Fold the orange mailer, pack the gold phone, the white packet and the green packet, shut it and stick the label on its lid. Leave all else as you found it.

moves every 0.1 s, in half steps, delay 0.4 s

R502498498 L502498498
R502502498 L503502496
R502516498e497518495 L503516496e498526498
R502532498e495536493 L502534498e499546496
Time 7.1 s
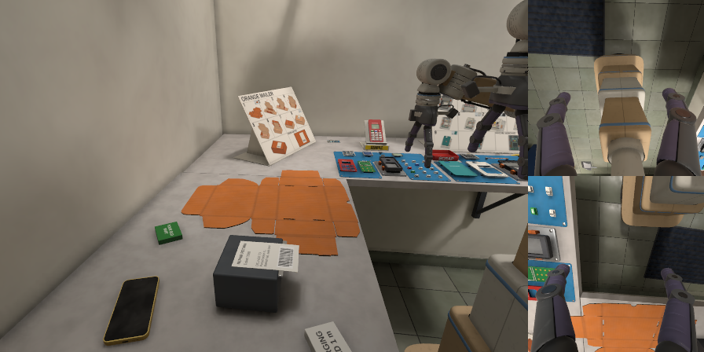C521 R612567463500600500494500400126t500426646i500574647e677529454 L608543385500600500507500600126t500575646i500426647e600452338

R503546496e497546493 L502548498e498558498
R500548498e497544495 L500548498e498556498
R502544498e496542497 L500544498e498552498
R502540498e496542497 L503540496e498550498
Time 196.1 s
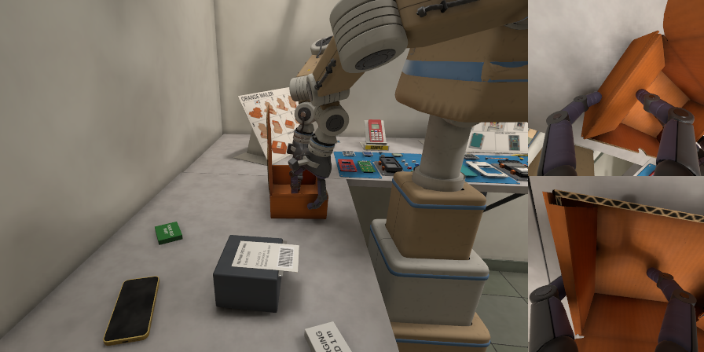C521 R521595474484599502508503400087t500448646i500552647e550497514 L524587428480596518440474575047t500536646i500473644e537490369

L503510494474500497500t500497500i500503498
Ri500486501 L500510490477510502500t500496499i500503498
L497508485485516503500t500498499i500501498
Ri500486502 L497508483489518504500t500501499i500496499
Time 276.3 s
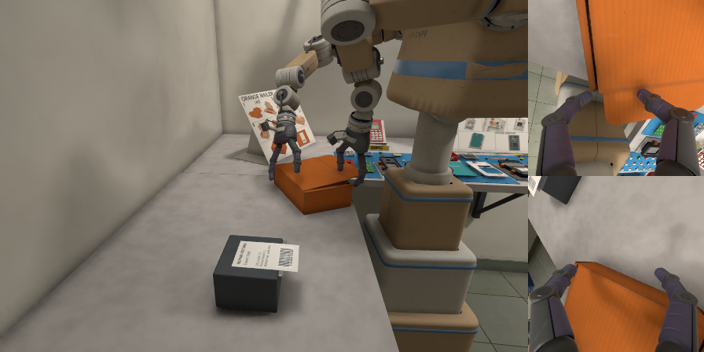C521 R512578454494581442447546571111t500436646i500564647e547495534 L558578451496597523465477591061t500538646i500460647e537479398

L509504504501480506500t500501501i500499501
L508508501504484509500t500506502
L504514501512494510500t500509502i500491502
L502518498517500509500i500496501
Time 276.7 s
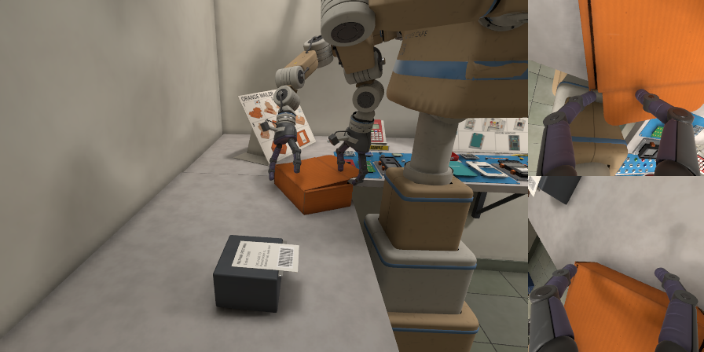C521 R512578454494581442447546571111t500436646i500564647e547495534 L559578451493597523461476589050t500534645i500467646e537480399

L501518496519502510500t500504500i500499500
L496514491513504508500t500502500
L484506487505508505500
L475500481502514500500t500499500e492502433
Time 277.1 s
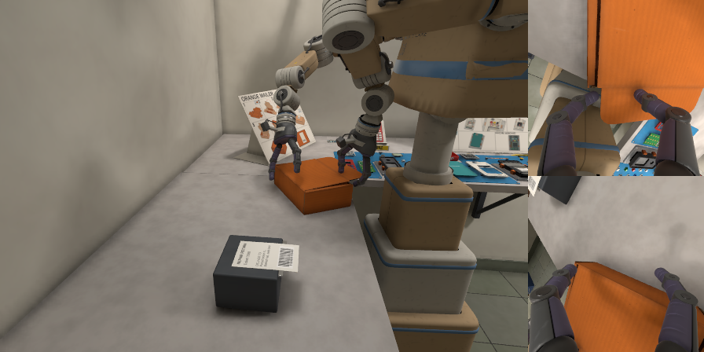C521 R512578454494581442447546571111t500436646i500564647e547495534 L560580452485595526454470583051t500535646i500467647e538483402

L470500474500520500500t500498500e492502421
L467500469500524500500t500497500e496498422
L464500467500526500500t500496500e501498421
L463500469500526500500t500495499i500499500e504496434
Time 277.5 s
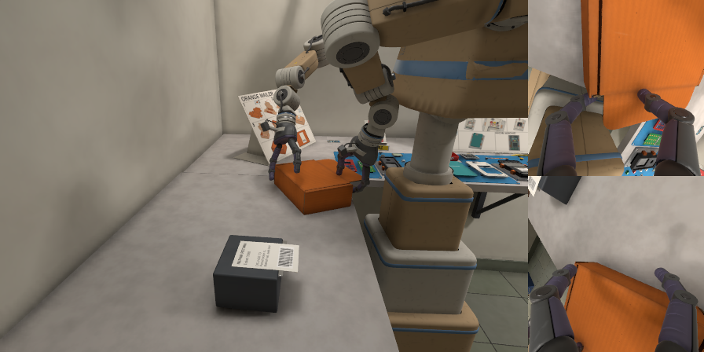C521 R512578454494581442447546571111t500436646i500564647e547495534 L558583451481591536459460582056t500539647i500466647e537488394

L463498471500526500500t500494499e505490444
L470498476500520500500e505492462
L477500483500516500500t500494499e504496476
L486500489e503500484
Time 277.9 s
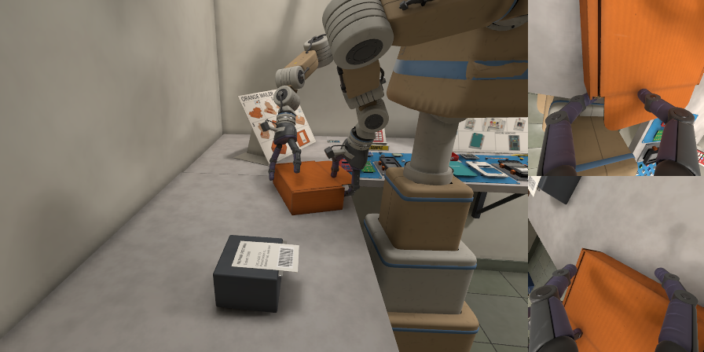C521 R512578454494581442447546571111t500436646i500564647e547495534 L552583446487591539472459587056t500539647i500466647e536488378

L495500495498504502500t500495500e501502494
Lt500495500e500500502
Lt500494500
L500500498
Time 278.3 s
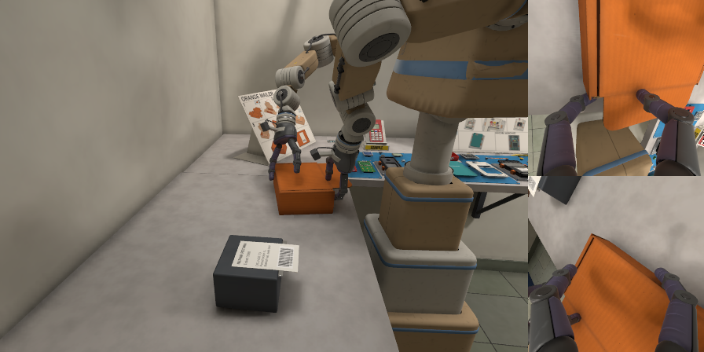C521 R512578454494581442447546571111t500436646i500564647e547495534 L545583441493591541486459590055t500537646i500465647e537487368

R503500505505494507500
R506502509513488515500
R508504512519484520500
R510506512519482520500
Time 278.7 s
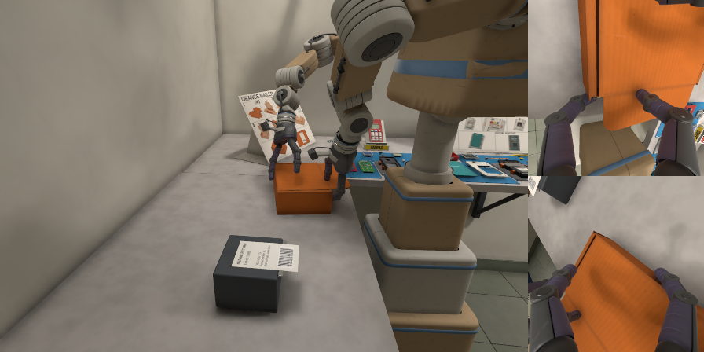C521 R512578454494581442447546571111t500436646i500564647e547495534 L544583440493591541487459590054t500536646i500465647e538487367

R511510508521486520500 Lt500494499i500501499
R512516500523496521500
R511514496517502516500 L505492495
L512480492t500497500i500498500
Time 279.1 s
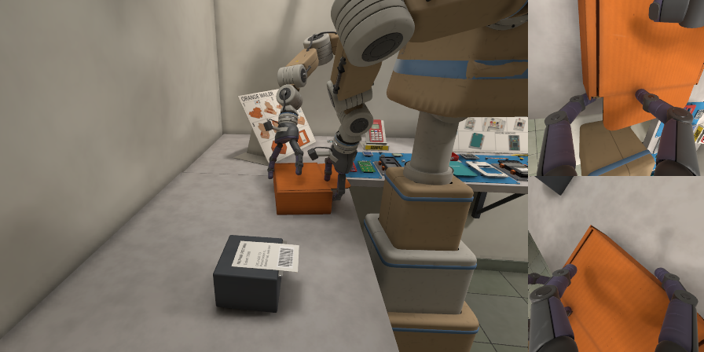C521 R513579456490585448438535570111t500436646i500564647e546493533 L544583440493591541487458590054t500536646i500465647e538487367

R504498501502500502500 L514462488t500501500i500497500
L513444486t500506501
L522442510495492495500t500506500
L536454547489482492500
